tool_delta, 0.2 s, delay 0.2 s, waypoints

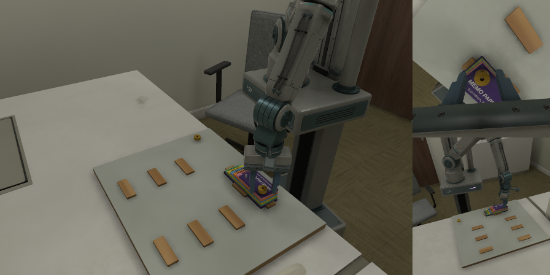R 148 569 621, 0 100 -1, -100 0 7, 46. Base. Camera 645, 0 55 83, 100 0 0

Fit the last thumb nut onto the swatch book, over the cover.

R500500490500500500500 B500500500
